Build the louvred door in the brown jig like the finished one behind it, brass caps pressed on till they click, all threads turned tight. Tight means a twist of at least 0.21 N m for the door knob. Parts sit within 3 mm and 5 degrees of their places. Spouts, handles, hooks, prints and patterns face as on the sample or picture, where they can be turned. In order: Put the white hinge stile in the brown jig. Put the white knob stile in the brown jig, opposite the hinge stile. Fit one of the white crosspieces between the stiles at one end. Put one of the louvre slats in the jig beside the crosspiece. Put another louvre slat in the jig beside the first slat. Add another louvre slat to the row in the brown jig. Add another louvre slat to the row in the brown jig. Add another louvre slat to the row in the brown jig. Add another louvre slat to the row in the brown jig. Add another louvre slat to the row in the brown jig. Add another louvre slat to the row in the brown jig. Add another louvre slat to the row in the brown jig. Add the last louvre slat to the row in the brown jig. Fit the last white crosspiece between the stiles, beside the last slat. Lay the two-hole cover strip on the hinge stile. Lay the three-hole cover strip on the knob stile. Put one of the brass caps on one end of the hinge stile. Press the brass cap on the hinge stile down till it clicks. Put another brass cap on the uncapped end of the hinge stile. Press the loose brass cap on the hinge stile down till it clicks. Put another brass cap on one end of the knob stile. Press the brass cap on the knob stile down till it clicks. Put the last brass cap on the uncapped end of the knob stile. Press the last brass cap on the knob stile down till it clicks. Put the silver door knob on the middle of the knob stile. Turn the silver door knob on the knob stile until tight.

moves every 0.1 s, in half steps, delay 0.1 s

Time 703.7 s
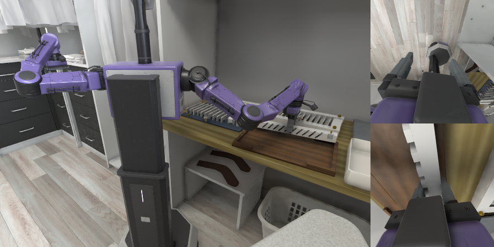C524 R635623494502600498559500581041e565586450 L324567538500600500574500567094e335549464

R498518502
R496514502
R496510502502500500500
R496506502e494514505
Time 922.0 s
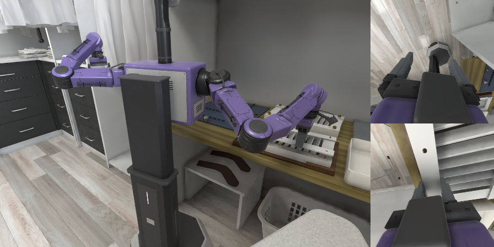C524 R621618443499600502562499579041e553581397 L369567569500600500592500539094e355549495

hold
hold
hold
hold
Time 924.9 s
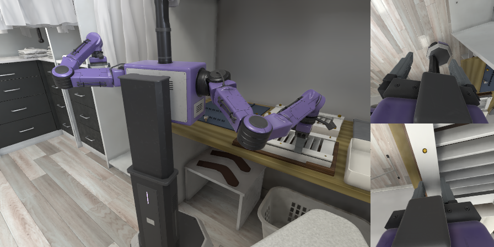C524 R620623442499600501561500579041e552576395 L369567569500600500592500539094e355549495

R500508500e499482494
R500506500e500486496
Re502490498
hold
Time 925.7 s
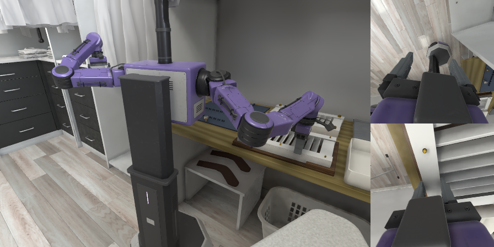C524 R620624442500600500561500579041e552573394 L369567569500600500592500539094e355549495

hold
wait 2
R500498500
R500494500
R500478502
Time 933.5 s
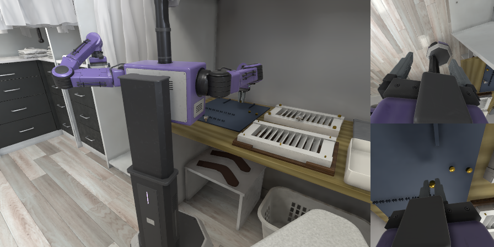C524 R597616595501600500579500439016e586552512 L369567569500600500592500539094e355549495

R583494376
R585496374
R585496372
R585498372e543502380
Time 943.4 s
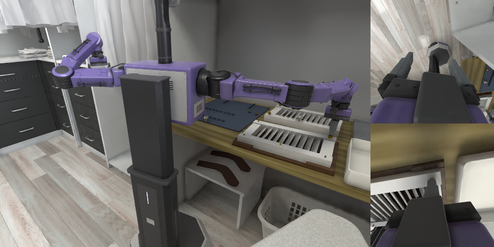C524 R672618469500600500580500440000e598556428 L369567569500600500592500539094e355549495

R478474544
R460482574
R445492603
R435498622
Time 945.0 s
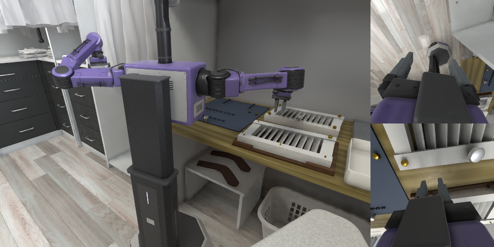C524 R635615539500600500580500440029e606549459 L369567569500600500592500539094e355549495

R428500637e485494620
R428500637
R426500635
R428502633
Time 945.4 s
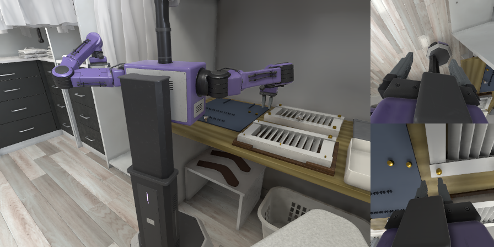C524 R624615560500600499580500440029e604547477 L369567569500600500592500539094e355549495

R433506627
R438516616e446520609
R448530595
R460544574
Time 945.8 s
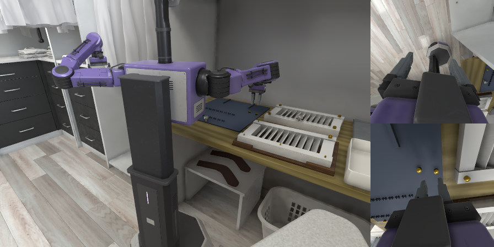C524 R614616579500600500580500440029e597547496 L369567569500600500592500539094e355549495

R476554546
R488554525
R497540510
hold
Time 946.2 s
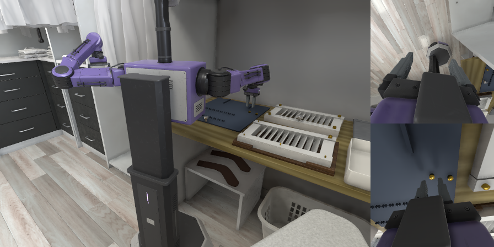C524 R610624587500600500580500440029e591552507 L369567569500600500592500539094e355549495

hold
hold
hold
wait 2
R500516498
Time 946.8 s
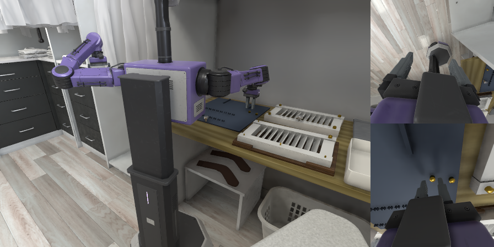C524 R610625587500600500580500440029e590554507 L369567569500600500592500539094e355549495

R500532498
R500544498
R500544500
R500532500
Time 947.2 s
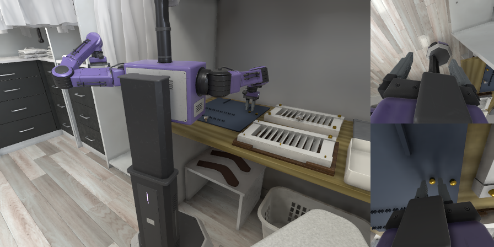C524 R610630587500600500580500440029e590555508 L369567569500600500592500539094e355548495

hold
hold
R500502500
hold
hold
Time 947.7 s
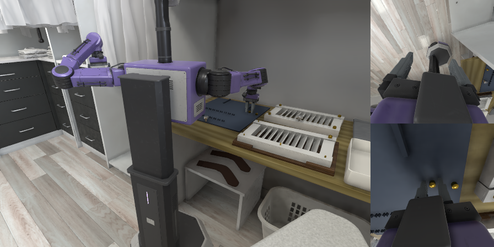C524 R610633587500600500580500440029e589557508 L369567569500600500592500539094e355548495

hold
R500500500500502500471
hold
hold
hold
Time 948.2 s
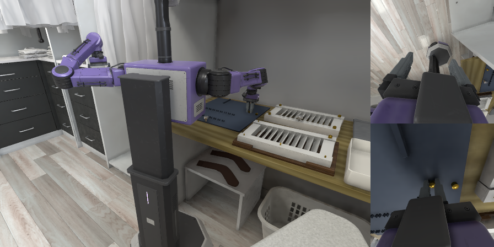C524 R610633587500600500579500439016e589557508 L369567569500600500592500539094e355548495

hold
R500498500
R500482498
R500458496
R498430482e527466465
R496408460
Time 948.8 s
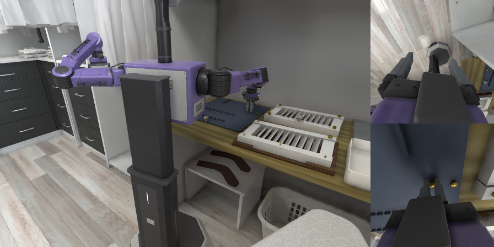C524 R610630587500600500579500439016e589556508 L369567569500600500592500539094e355548495

R494408428
R490424394
R486450367
R485470351e555476348
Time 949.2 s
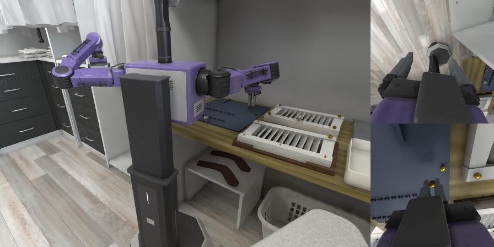C524 R609617576501600501579500439016e597548496 L369567569500600500592500539094e355548495

R482482343e544496341
R482490343
R482490345
R482492347
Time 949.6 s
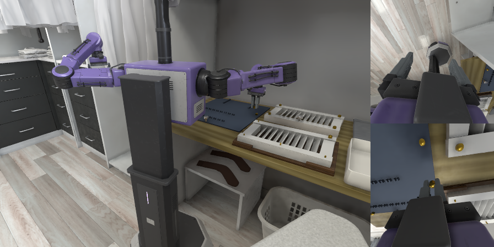C524 R606613553501600501579500439016e605545472 L369567569500600500592500539094e355549495

R481492355
R482494367
R486498389
R490504415
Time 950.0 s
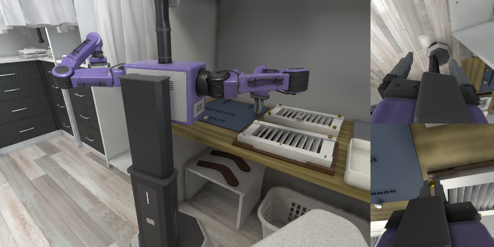C524 R604612531501600501579500439016e605548449 L369567569500600500592500539094e355549495

R493508444
R497508468
R499504486
hold
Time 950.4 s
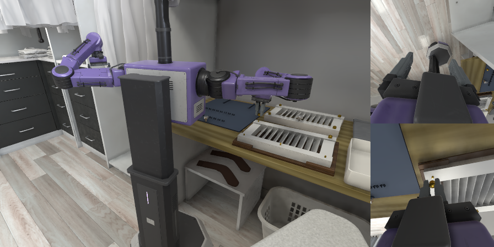C524 R603613522500600500579500439016e602552438 L369567569500600500592500539094e355549495

hold
hold
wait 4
R500518500
R500534500
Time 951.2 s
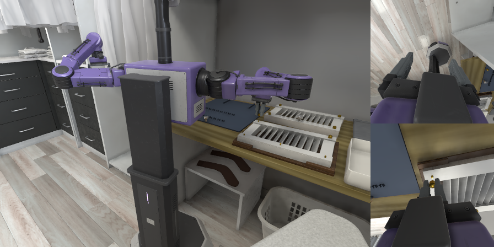C524 R603613522500600500579500439016e602552438 L369567569500600500592500539094e355549495

R500542498
R500536500
R500526500
R500518500
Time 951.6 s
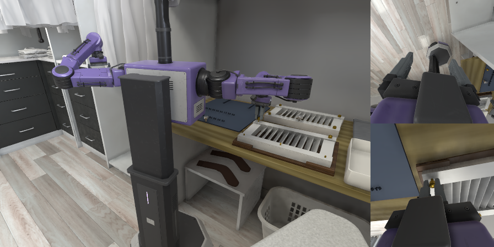C524 R603619521500600500579500439016e602553438 L369567569500600500592500539094e355549495

R498516500
R498514500
R500512500
R500510500
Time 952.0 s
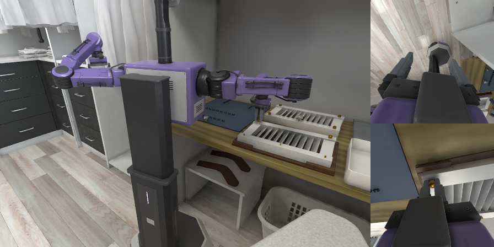C524 R602621522500600500579500439016e602553439 L369567569500600500592500539094e355549495

hold
hold
hold
hold
R500502500500500500510
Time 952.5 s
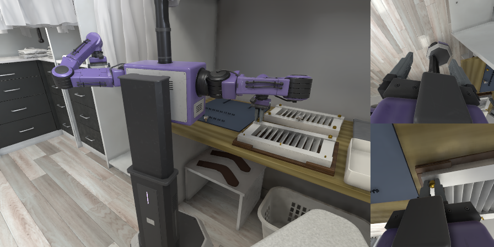C524 R603622522500600500579500439016e603553439 L369567569500600500592500539094e355549495

R500502500500500500506
hold
hold
R500490500
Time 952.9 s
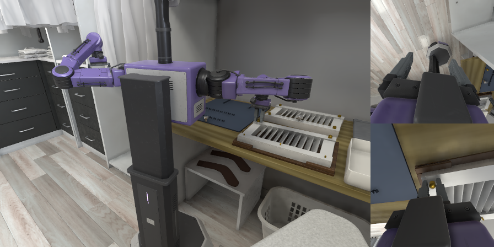C524 R603622522500600500579500439022e603553439 L369567569500600500592500539094e355549495

R500476500
R500470500
hold
hold
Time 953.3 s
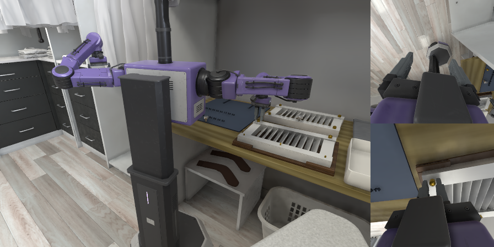C524 R603619522500600500579500439022e602553438 L369567569500600500592500539094e355549495

hold
hold
hold
R500500500500500500479
hold
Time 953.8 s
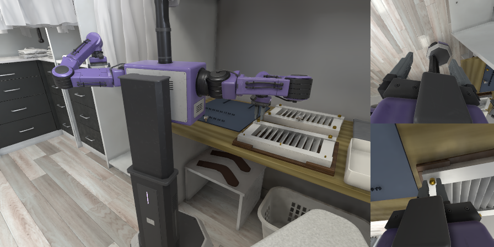C524 R603618522500600500579500439022e602553438 L369567569500600500592500539094e355549495

hold
hold
R500502500
R502510500
R502516500
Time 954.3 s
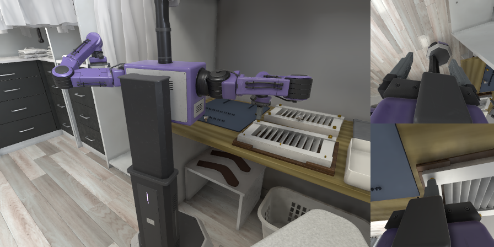C524 R603618522500600500579500439000e602552438 L369567569500600500592500539094e355549495

R500522500
R500526498
R500534498
R500538498
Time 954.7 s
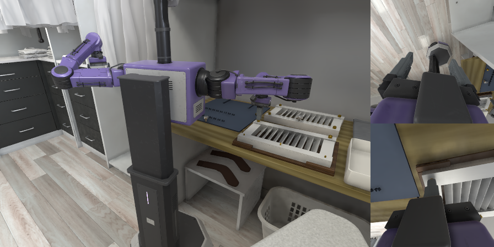C524 R603619522501600501579500439000e602552438 L368567568500600500592500539094e355549495

hold
R500530498
R500514498
R500502498
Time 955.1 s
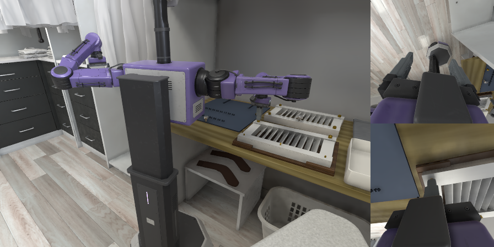C524 R603619522502600501579499439000e602552439 L368567568500600500592500539094e355549495

R500494498498500504500
R500492498
hold
R500492500
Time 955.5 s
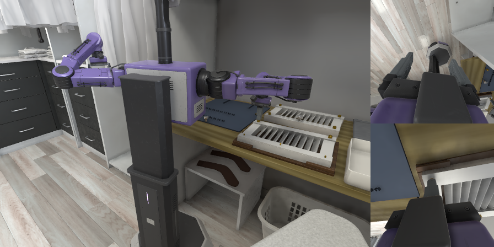C524 R603619522500600500579500439000e602553438 L369567569500600500592500539094e355549495

hold
hold
R500500500
hold
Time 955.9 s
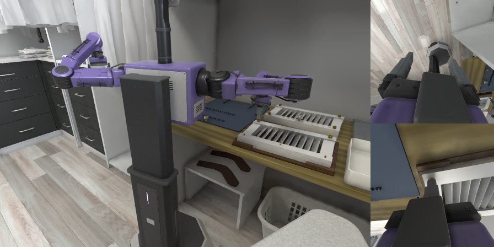C524 R603618522500600500579500439000e602553438 L369567569500600500592500539094e355549495

R500494502500500500529
R501480506
R506474526
R515480555
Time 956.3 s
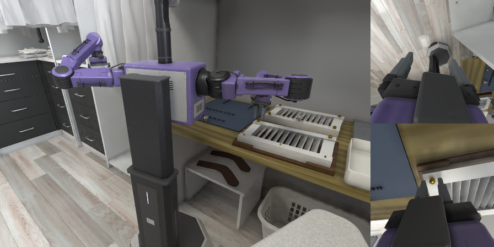C524 R603617522500600500579500439029e602552438 L369567569500600500592500539094e355549495

R526488588e522476588
R535496615e521474617
R538500631e514476631
R539502639
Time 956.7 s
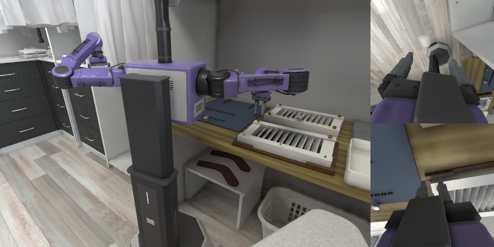C524 R607614535500600500579500439029e605549449 L369567569500600500592500539094e355548495

R539500641
R539500639
R536504633
R533512624
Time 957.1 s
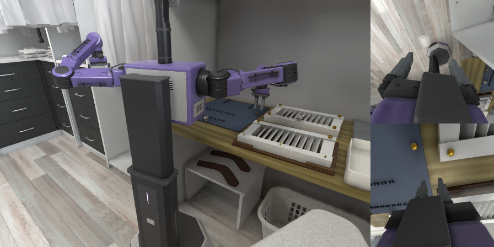C524 R613615556499600499579500439029e605545472 L369567569500600500592500539094e355549495

R530524608e464524614
R526538584
R517550559
R511554533
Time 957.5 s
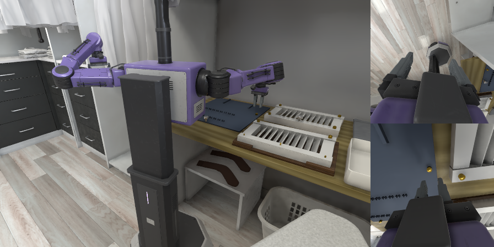C524 R617618572499600499579500439029e600547491 L369567569500600500592500539094e355549495

R505546516
R505530506
hold
hold
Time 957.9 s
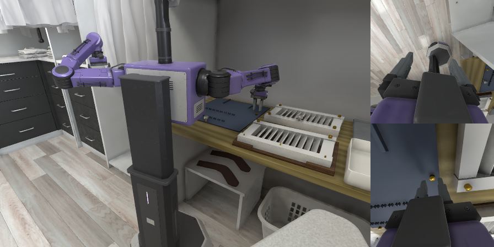C524 R618625575500600500579500439029e597551496 L369567569500600500592500539094e355549495

R500502500
hold
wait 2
R500516500
R500532500
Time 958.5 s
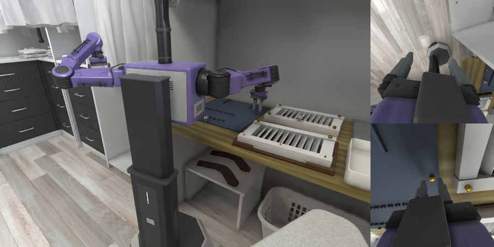C524 R618625576500600500579500439029e597552496 L369567569500600500592500539094e355549495

R500544500
R500544500
R500532500
hold
